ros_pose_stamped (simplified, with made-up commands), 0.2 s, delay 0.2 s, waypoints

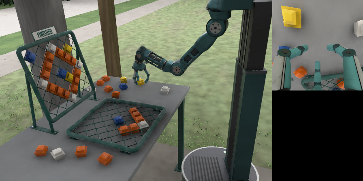R 555 -213 83, -1 1 -100, -48 88 1, 62, tips 0 -39 152, 34 20 153, -34 20 152. Base. Camera 335 1429 803, 14 -89 -43, -99 -12 -7
pose: {position: {x: 0.5547, y: -0.2126, z: 0.0830}, orientation: {x: 0.245, y: -0.970, z: -0.004, w: 0.002}}
gripper: {position: 0.0620}
thumb: {thumb_x: 0.0000, thumb_y: -0.0394, thumb_z: 0.1522}
index: {index_x: 0.0340, index_y: 0.0196, index_z: 0.1526}
middle: {middle_x: -0.0340, middle_y: 0.0196, middle_z: 0.1521}
base: {forward: 0.0000, left: 0.0000, turn_left: 0.000}

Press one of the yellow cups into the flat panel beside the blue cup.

pose: {position: {x: 0.5617, y: -0.2667, z: 0.0825}, orientation: {x: 0.215, y: -0.977, z: 0.001, w: 0.000}}
thumb: {thumb_x: 0.0000, thumb_y: -0.0392, thumb_z: 0.1521}
index: {index_x: 0.0339, index_y: 0.0196, index_z: 0.1527}
middle: {middle_x: -0.0344, middle_y: 0.0203, middle_z: 0.1520}
